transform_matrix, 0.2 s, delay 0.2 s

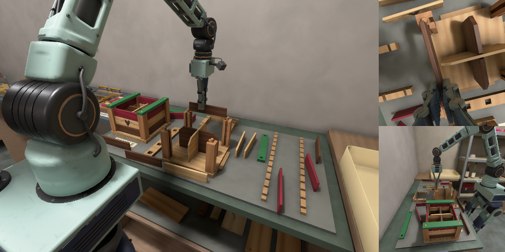R 541 -66 196, 0 0 -100, -100 -1 0, 6. Base. Camera -140 -348 496, 78 40 -48, 45 -90 -1
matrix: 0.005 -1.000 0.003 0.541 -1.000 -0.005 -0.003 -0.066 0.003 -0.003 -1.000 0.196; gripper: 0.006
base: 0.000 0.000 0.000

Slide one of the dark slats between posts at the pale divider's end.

matrix: -0.004 -1.000 0.004 0.541 -1.000 0.004 -0.003 -0.066 0.003 -0.004 -1.000 0.187; gripper: 0.004
